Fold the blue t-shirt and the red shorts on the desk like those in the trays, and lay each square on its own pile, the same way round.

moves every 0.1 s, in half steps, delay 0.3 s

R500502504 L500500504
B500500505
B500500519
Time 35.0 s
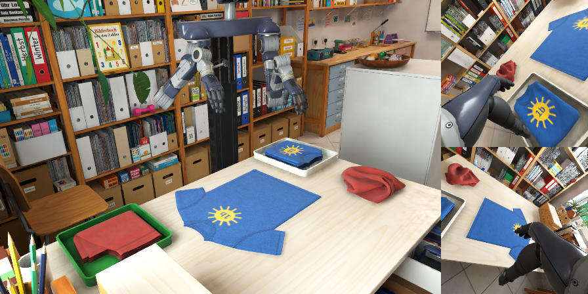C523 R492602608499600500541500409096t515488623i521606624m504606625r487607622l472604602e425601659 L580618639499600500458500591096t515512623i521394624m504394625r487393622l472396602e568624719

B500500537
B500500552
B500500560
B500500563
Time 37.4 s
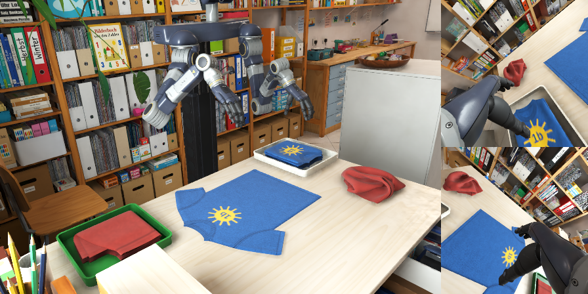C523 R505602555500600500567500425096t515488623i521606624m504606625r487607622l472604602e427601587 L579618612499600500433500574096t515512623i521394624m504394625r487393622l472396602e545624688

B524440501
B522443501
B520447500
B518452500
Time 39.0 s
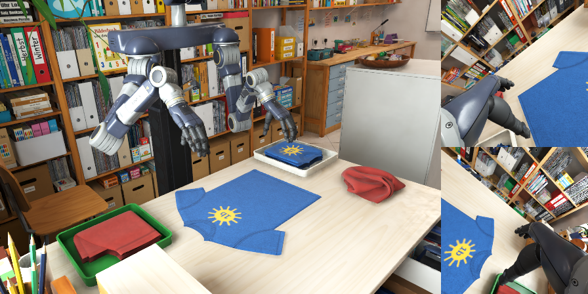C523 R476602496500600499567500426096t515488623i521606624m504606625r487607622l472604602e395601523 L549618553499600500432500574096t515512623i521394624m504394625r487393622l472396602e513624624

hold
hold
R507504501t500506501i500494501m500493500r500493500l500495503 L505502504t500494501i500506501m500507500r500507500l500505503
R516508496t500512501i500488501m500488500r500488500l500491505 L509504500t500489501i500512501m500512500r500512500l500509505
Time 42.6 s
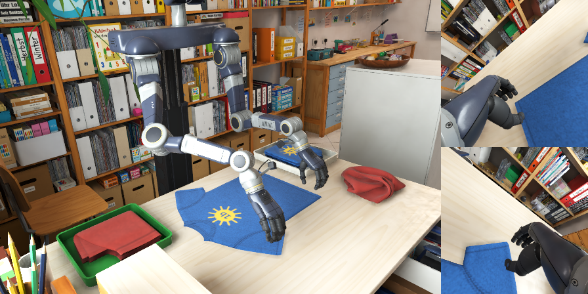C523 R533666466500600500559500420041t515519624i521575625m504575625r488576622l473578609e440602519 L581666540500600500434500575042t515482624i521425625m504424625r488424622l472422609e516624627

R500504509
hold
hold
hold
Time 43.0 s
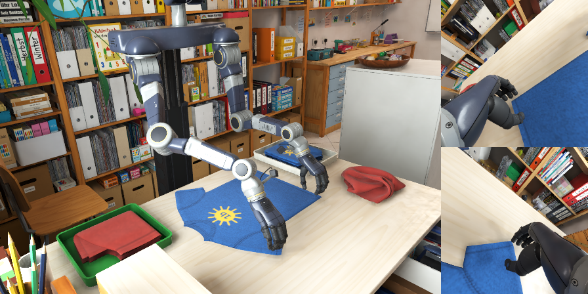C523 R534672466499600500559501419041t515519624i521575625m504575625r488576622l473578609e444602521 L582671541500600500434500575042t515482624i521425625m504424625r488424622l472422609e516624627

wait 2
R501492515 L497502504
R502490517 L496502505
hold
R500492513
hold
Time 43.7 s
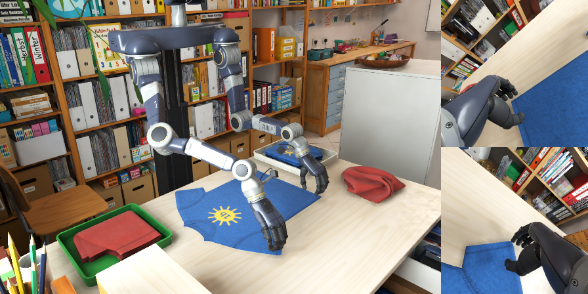C523 R534672466499600500559501419041t515519624i521575625m504575625r488576622l473578609e444602521 L582671540500600500434500575042t515482624i521425625m504424625r488424622l472422609e516625627

hold
R500496513 L497504504
R500500513 L497508504
R502504512 L497512504
R503504514 L499512503
R503504514 L499514503
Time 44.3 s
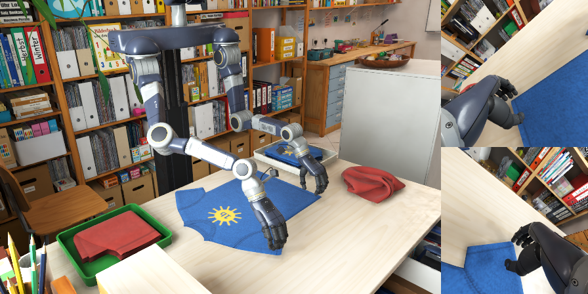C523 R534671466499600500559501419041t515519624i521575625m504575625r488576622l473578609e444602521 L582672541500600500434500575042t515482624i521425625m504424625r488424622l472422609e516625627

R501504515499496498500 L497514504
R501502515 L497514504
R501502515 L497512504
R502502517 L497510504
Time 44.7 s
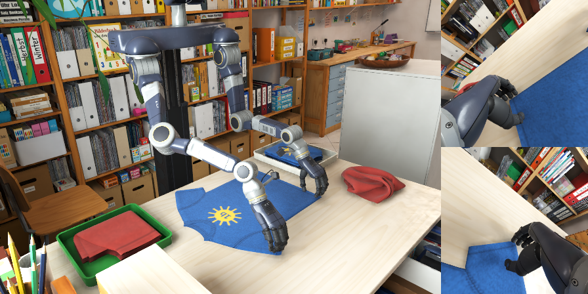C523 R535674466499600500559501419041t515519624i521575625m504575625r488576622l473578609e446602521 L582674541500600500434500575042t515482624i521425625m504424625r488424622l472422609e516625627

R504498516 L497510504
hold
hold
R503492519i500501500
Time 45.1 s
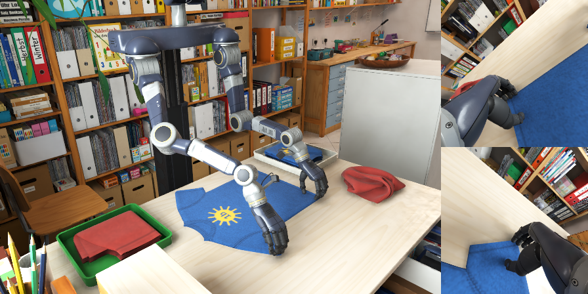C523 R535677466499600500560501420041t515519624i521575625m504575625r488576622l473578609e447602522 L582677541500600500434500575042t515482624i521425625m504424625r488424622l472422609e516625628

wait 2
Rt500504500i500497500m500496500r500496500l500495500 Lt499496500i500504500m500504500r500504500l500505500
Ri500496500m500495500r500495500l500494500 Lr500505500l500506500
Rt500504500i500496500m500495500r500495500l500494500 L496504502t500496500i500504500m500505500r500505500l500506500
Rt500504500i500496500m500495500r500495500l500494500 Lt500496500i500504500m500504500r500505500l500505500
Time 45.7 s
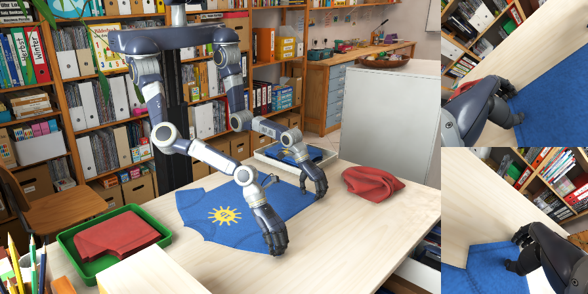C523 R535677466499600500559500419041t515519624i521575625m504575625r488576622l473578609e447602522 L582677541500600500434500575042t515482624i521425625m504424625r488424622l472422609e516625627

Ri500496500m500495500r500495500l500495500 Li500504500m500504500r500505500l500505500
Rt500504500i500496500m500495500r500495500l500495500 Lt500496500i500504500m500504500r500505500l500505500
Rt500504500i500496500m500495500r500495500l500495500 Lt500496500i500504500m500504500r500505500l500505500
Rt500504500i500496500m500495500r500495500l500495500 Lt500495500i500504500m500504500r500505500l500505500
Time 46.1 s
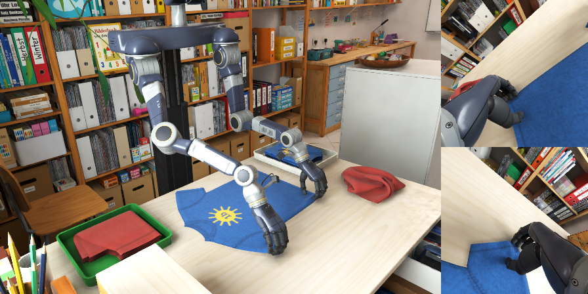C523 R535677466499600500559500419033t515522624i521571625m504570625r488570622l472570609e447602522 L582677541500600500434500575034t515479624i521430625m504430625r488430622l472430609e516625627

Rt500505500i500496500m500495500r500495500l500495500 Lt500495500i500504500m500504500r500505500l500505500
Rt500505500i500496500m500495500r500494500l500496500 Lt501495500i500505500m500504500r500505500l500505500
Rt500505500i500496500m500495500r500494500l500496500 Lt501495500i500505500m500504500r500505500l500505500
Rt500505500i500496500m500495500r500494500l500495500 Lt500494500i500505500m500504500r500505500l501505500
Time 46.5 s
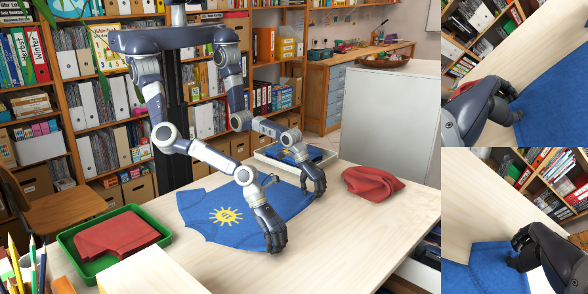C523 R535677466499600500559500420024t515526624i521566625m504563625r488563622l472563609e447602522 L582677541500600500434500575026t514476624i521434625m504435625r488437622l472436609e516625627

Rt500506500i500496500m500495500r500494500l500495500 Lt500494500i500505500m500504500r500505500l501505500
Rt500506500i500496500m500495500r500494500l501495500 Lt500494500i500505500m500504500r500506500l500505500
R501494515t500507500i500496501m500495500r500494500l501495500 Lt500494500i500505500m500504500r500506500l500505500
Rt500507499i500496500m500494499r500494499l500495500 Lt500493500i500506500m500505500r500506500l500505500
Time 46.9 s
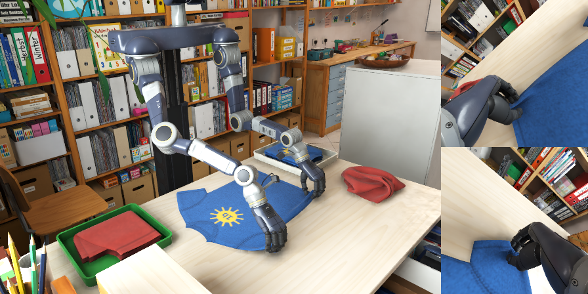C523 R535677467499600500559500420013t515530625i521561625m504557625r488556622l472558609e447602522 L582677541500600500434500575016t515471625i521440625m504440625r488443622l472443609e516625627

Rt500507500i500494500m500494500l500496500 Lt500493499i500506499m500505500r500505500
Rt499507500i500494500 Lt500493499i500507499m500505500
Ri500494499 Lt501496500m500505500
Rt500505498i500494498 Lt501497499i500506498m500506499
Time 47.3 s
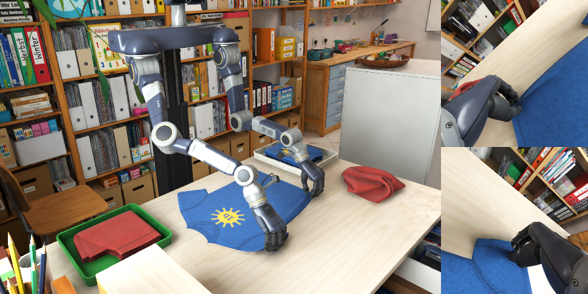C523 R535677466499600500559500420003t515536625i521557626m504552626r487550622l473552609e447602522 L581677541500600500434500575006t515466625i521445626m504444625r487449622l472448609e516625627

Rt501518494i499490497m501494497 Lt501490497i499505498m500503498
Rt503530487i499485494m501490495 Lt502476492i498512496m500505497
Rt504539481i498480491m501488493 Lt504465485i498517492m501508495
Lt505463482i498520491m501509495
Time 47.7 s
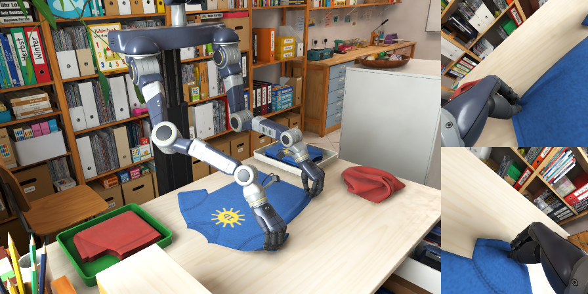C523 R535677466500600500559500420000t515537626i521553626m504550627r487547621l472549609e447602522 L582677541500600500434500575000t515465626i522449626m504449626r487453622l472451609e516625627

hold
hold
hold
R500496516 L497508504m501509495
hold
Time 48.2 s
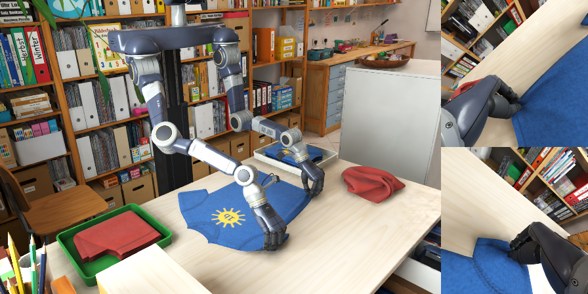C523 R535677466499600500559500420000t515539626i522552626m504549627r487547621l472549609e447602522 L582677541500600500434500575000t515462625i521448626m504449625r488453622l472451609e516625627

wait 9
R500498516
hold
hold
hold
hold
hold
hold
R498490517 L497500504
R497482515 L497492504
R496468514 L496480505
R493458513500500500500 L496468505
R492454515e523476488 L496466505
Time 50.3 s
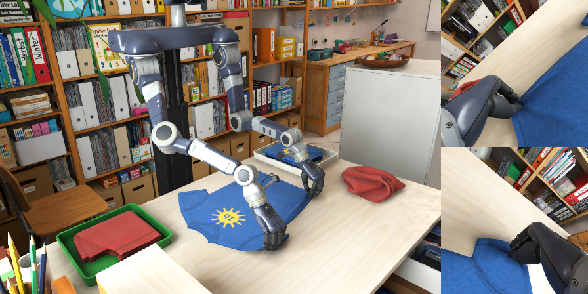C523 R535677466499600500559500420000t515539626i522552626m504549627r487547621l472549609e447602522 L582677541500600500434500575000t516462625i522448626m505449625r488453622l472451609e516625627

R496454518e520476487 L496468505
R498454517498498496500e519480490 L496472505499500498500m500510495
R495456516496498497500 L497474504
R491460516495498498500 L497476504496500497500
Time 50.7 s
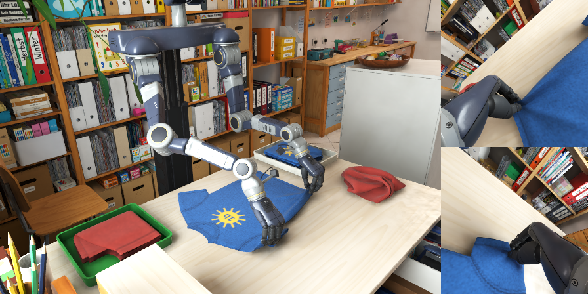C523 R534670467499600500559501419000t515539626i522552626m504550627r487547621l472549609e443602520 L581671541500600500434500575000t516461625i522448626m505449625r488453622l472451609e516625628

R487462514494498497500 L498476505496500497500
R488464516493500495500 L497478506495500496500
R486464517492500493500 L496478505495500496500
R486466517490500494500 L496480505495500496500
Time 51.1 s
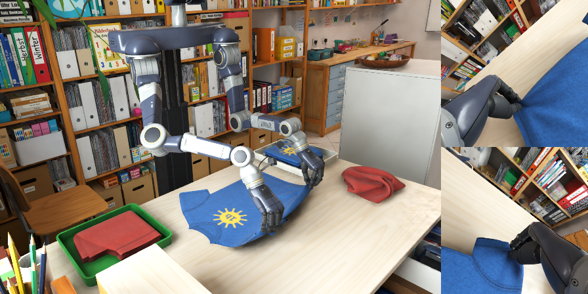C523 R533661469501600497559497420000t515539626i522552626m504550627r487547621l472549609e438602519 L581665541501600498434502575000t516461625i522448626m505449625r488453622l472451609e515625628

R487466514489500492500 L496482505493500495500
R489474513492498493500 L497488504
R490482510494500497500e513488491 L497494504496500497500
R493492508e520484487
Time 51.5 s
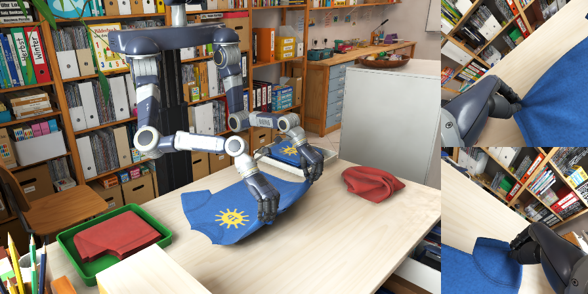C523 R532653471506599492559490420000t515539626i522552626m504550627r487547621l472549609e432605520 L581660542504600496434506575000t516461625i522448626m505449625r488453622l472451609e514626630

Re526484489
R498502505500498500500
L499500503
R496504505
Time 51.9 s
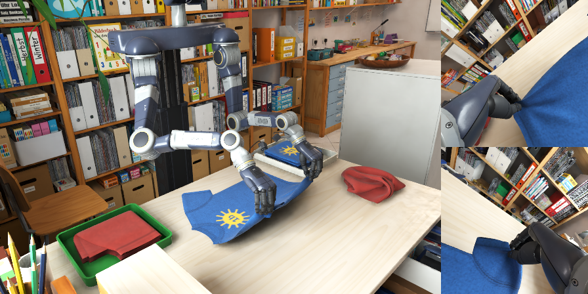C523 R530647472510598486558483421000t515539626i522552626m504550627r487547621l472549609e429606521 L581658542506599492434510574000t516461625i522448626m505449625r488453622l472451609e513626631

hold
L497502504
hold
hold
hold
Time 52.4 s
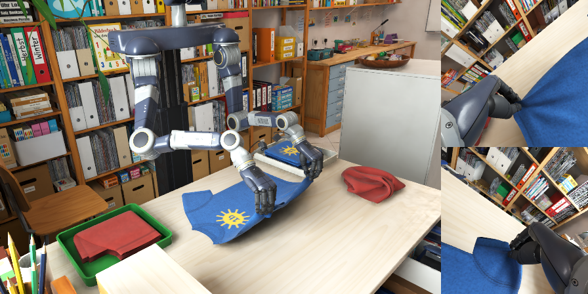C523 R531647472510598486559482421000t515539626i522552626m504550627r487547621l472549609e429606521 L581658542506599492434510574000t516461625i522448626m505449625r488453622l472451609e513626631

hold
R496500505 L497500504499500498500
R494496506 L497496504
R493490508497500499500 L496492502496500497500
R491482509496500497500 L498488501
R492476511496500497500 L497484504495500496500
R490470512494498497500 L499478503494500494500
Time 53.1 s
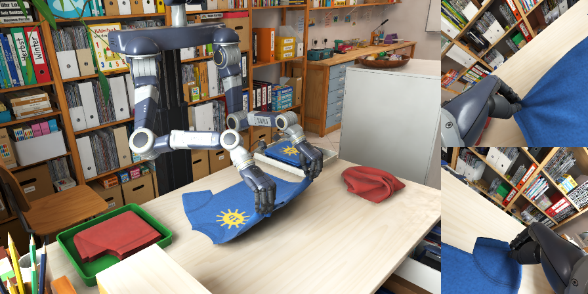C523 R530646472510598485559482421000t515539626i522552626m504550627r487547621l472549609e429606521 L581657542507599492434511574000t516461625i522448626m505449626r488453622l472451609e513626631

R490464512493498495500 L499476503494500494500
R489460513493498495500e510484485 L499470503492500493500
R489454513493498495500e509482484 L499468503492500493500
R490450512490500494500e510484485 L500466500492500493500
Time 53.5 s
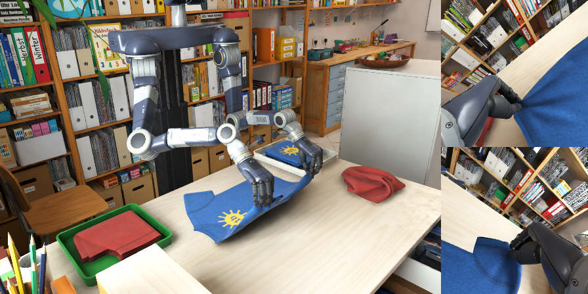C523 R529640474513597482559477422000t515539626i522552626m504550627r487547621l472549609e427607522 L581653542510599488434516574000t516461625i522448626m505449626r488453622l472451609e512627632

R491450514490500494500 L500464500492500493500
R492452511492498493500 L500464500491500491500
R491452509493498495500 L502462499491500491500
R492450511491498496500 L502462499492500493500
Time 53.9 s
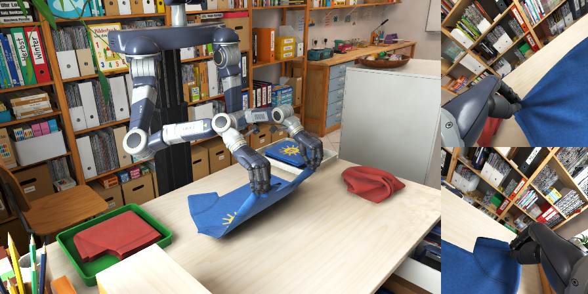C523 R528629476518595475557469424000t515539626i522552626m504550627r487547621l472549609e424607521 L581645541516597482435524573000t516461625i522448626m505449626r488453622l472451609e511627633

R494448510490498494500 L504462498492500493500
R495450507492498493500e515478478 L504462498491500491500
R497452506492498493500e515474476 L503460496491500491500
R497452506492498493500 L503460496492500493500
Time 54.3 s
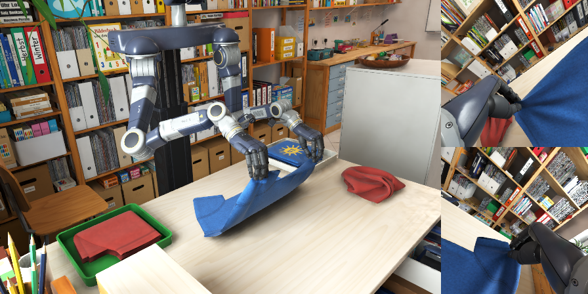C523 R527620477522593471557463427000t515539626i522552626m504550627r487547621l472549609e422606521 L582638540521595477437531571000t516461625i522448626m505449626r488453622l472451609e511627633

R496450505492500493500 L503460496492500493500
R496450505493500495500 L504460498492500493500
R498450505493498495500 L504460498492500493500
R500450504492498493500 L504458495492500493500
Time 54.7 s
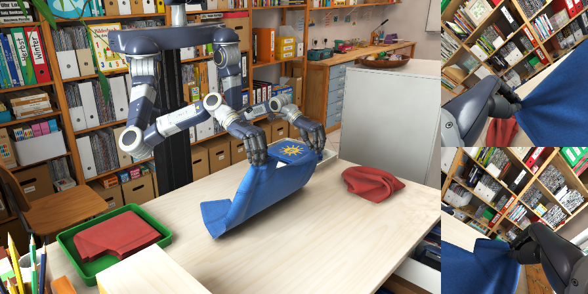C523 R527608477527590465556456430000t515539626i522552626m504550627r487547621l472549609e421604519 L584629539526592471439539569000t516461625i522448626m505449626r488453622l472451609e511626633

R501452502492498493500e520474478 L506458494492500493500
R500452500490498494500e519470476 L506458494492500493500
R501450497490498494500e520470478 L508458494492500493500
R503450496492498493500e524472481 L509456491491500491500
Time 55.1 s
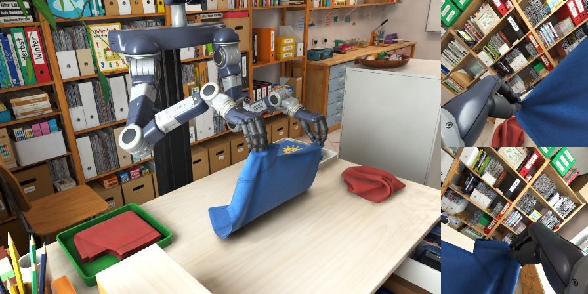C523 R527597477532586460554449433000t515539626i522552626m504550627r487547621l472549609e422602517 L585620537531589465441546566000t516461625i522448626m505449626r488453622l472451609e513626631

R505452497492498493500e526472481 L509458491491500491500
R505452497492500493500 L510456488492500493500i497522490
R507450496493500495500 L511454487492500493500
R508450494493498495500 L511454487492500493500
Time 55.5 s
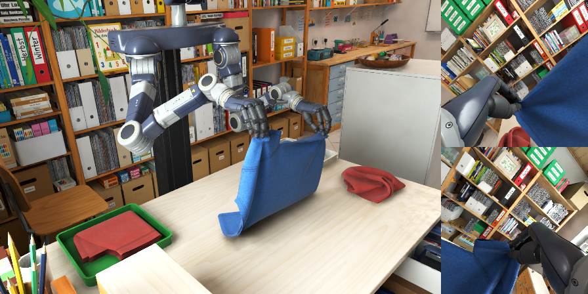C523 R528584476537581455552442438000t515539626i522552626m504550627r487547621l472549609e423597513 L588609534536584459444555563000t516461625i522447626m505449626r488453622l472451609e515625628

R507450492492498493500 L512456489492500493500
R507452492492498493500 L513454486492500493500
R510452493492498493500e525466482 L515452485492500493500
R510450490494498492500 L515454485492500493500
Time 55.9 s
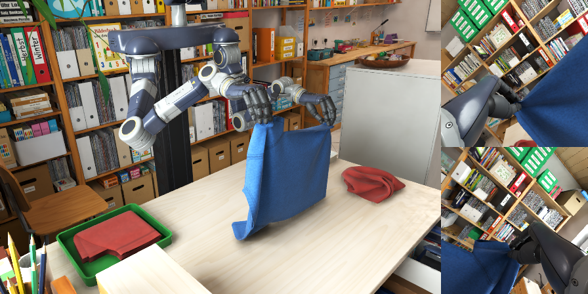C523 R530573474541577451550436442000t515539626i522552626m504550627r487547621l472549609e426593510 L591598531540579454447561559000t516461625i522447626m505449626r488453622l472451609e519623624

R511450487494500492500 L515454485492500493500
R511452487492500493500 L514452483492500493500
R512452489493498495500 L514452483494500492500
R512456489493498495500 L515456485494500494500
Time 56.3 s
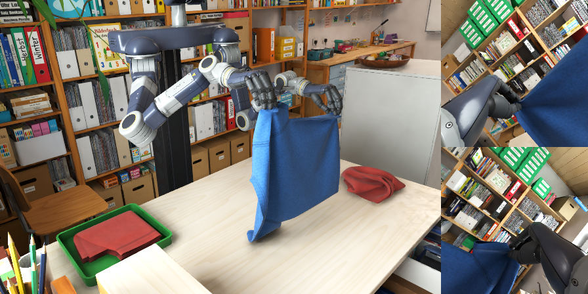C523 R533562470545572447547430446000t515539626i522552626m504550627r487547621l472549609e427587507 L594588527544574450450567555000t516461625i522447626m505449626r488453622l472451609e523620619

R510462490494498494500 L514462488493500495500
R509468491495500496500 L510468490
R506474494495500496500e524476494 L507474492496500497500
R505480497e520480496 L504478495496500497500
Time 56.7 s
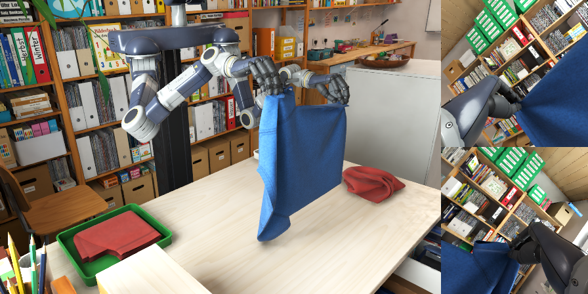C523 R535553467548568444545426449000t515539626i522552626m504550627r487547621l472549609e431582505 L598579523547570447453571553000t516461625i522447626m505449626r488453622l472451609e528616614

R501486497 L504486498496500497500
R500492500 L500492500
hold
hold
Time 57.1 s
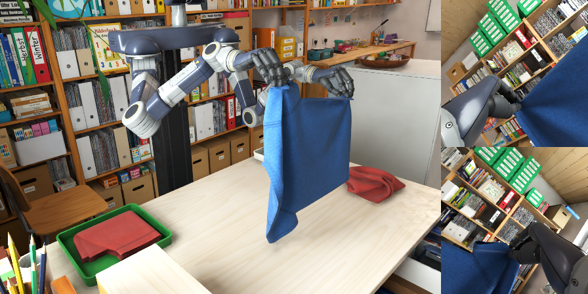C523 R538547465550565443543424452000t515539626i522552626m504550627r487547621l472549609e432579504 L600572520549567444455574550000t516461625i522447626m505449626r488453622l472451609e530613610

hold
hold
hold
R496502505
